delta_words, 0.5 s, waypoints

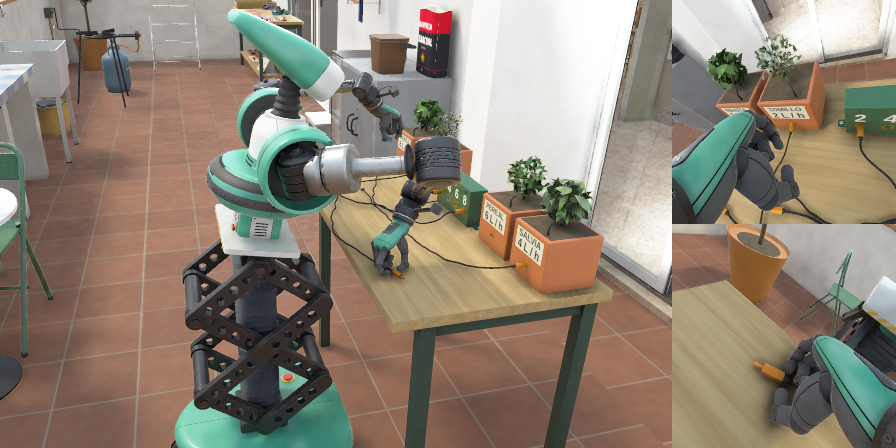R 158 762 1344, 11 98 -18, -84 -1 -55, 11, tips 18 28 106, 18 66 108, 6 43 74, -10 40 66, -21 39 59. L 194 566 1870, 15 98 -14, -65 -1 -76, 12, tips 18 -28 107, 17 -66 108, 7 -43 75, -10 -40 66, -21 -39 59. Base. Camera 758, 1 42 91, 100 -1 0

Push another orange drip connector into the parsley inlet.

R left 1 down 2 tipaway 0 close 9t500504500i501490500m500500499r500500500l500500500 L right 0 open 1t500501499i500500501m500500499l499500500 B500500500
